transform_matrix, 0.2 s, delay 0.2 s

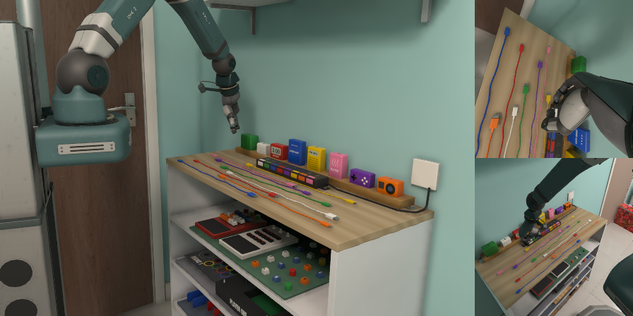R 512 285 126, 7 -42 -91, 37 85 -36, 12, tips 17 27 106, 18 65 107, 6 43 74. Base. Camera 89 -1000 376, 31 92 -24, 95 -32 1
matrix: -0.926 0.372 0.067 0.512 0.313 0.854 -0.416 0.285 -0.212 -0.364 -0.907 0.126; gripper: 0.012; thumb: 0.017 0.027 0.106; index: 0.018 0.065 0.107; middle: 0.006 0.043 0.074
base: 0.000 0.000 0.000

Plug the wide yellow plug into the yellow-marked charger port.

matrix: -0.980 0.116 0.161 0.511 0.024 0.874 -0.485 0.288 -0.197 -0.471 -0.860 0.127; gripper: 0.008; thumb: 0.017 0.029 0.107; index: 0.017 0.065 0.108; middle: 0.006 0.043 0.075
